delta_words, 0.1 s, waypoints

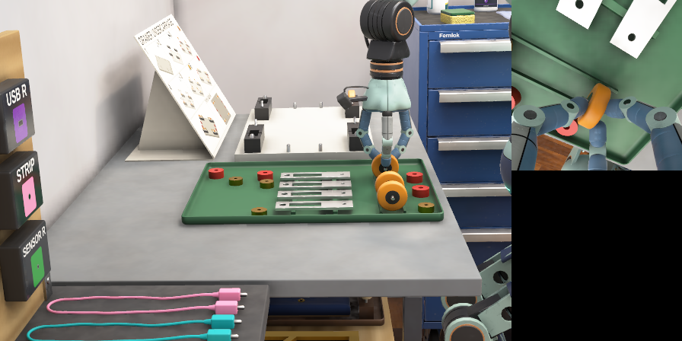R 224 429 1533, -1 100 -1, 8 1 100, 18, tips 0 -18 146, 14 9 145, -14 9 145. Base. Camera 1238, -1 28 96, 100 4 0

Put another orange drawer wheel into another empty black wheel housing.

R right 0 tipaway 0 close 14t500507497i497495498m503496498 B500499500
